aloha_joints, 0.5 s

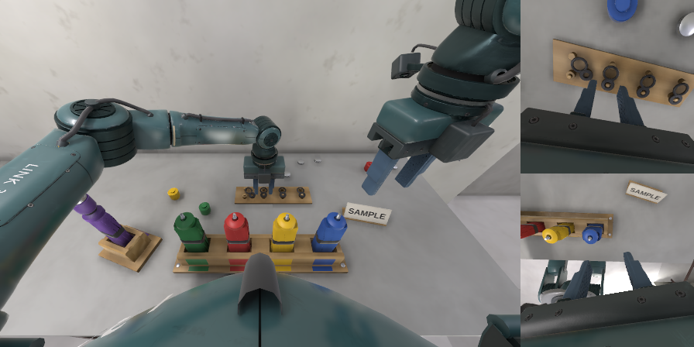R joints 108 55 -74 129 -62 106 -115, 300 -192 291, 0 0 -100, 26 -97 0, 51. L joints 90 6 -107 74 95 -74 67, 491 -11 44, -1 0 -100, 1 -100 0, 33. Torso joints 347. Base. Head 0 45. Camera 111 0 498, 71 0 -71, 0 -100 0
[1.566, 0.113, -1.867, 1.288, 1.656, -1.291, 1.170, 0.30, 1.880, 0.954, -1.291, 2.257, -1.078, 1.850, -2.000, 0.46, 0.347, 0.000, 0.000, 0.000, -0.001, 0.786]

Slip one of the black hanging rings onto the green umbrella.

[1.532, 0.105, -1.878, 1.266, 1.634, -1.269, 1.163, 0.00, 1.880, 0.954, -1.291, 2.257, -1.078, 1.850, -2.000, 0.46, 0.347, 0.000, 0.000, 0.000, -0.002, 0.786]
